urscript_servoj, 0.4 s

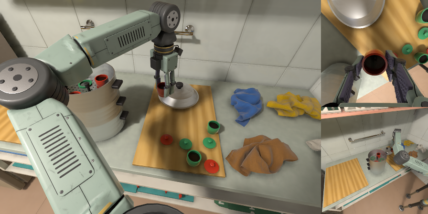R joints -43 112 79 95 67 98 -2, 718 -78 200, 0 -1 -100, -81 -58 0, 49. Torso joints 605. Base. Camera 238 -10 559, 72 -9 -69, -12 -99 0
servoj([-0.7453, 1.9469, 1.3786, 1.6637, 1.1731, 1.7087, -0.0326])
rq_move(151)
set_torso([0.605])
set_base([0.000, 0.000, 0.0000])

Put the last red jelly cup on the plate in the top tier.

servoj([-0.8591, 2.0158, 1.2758, 1.5440, 1.1137, 1.8478, 0.1344])
rq_move(163)
set_base([0.000, 0.000, 0.0001])
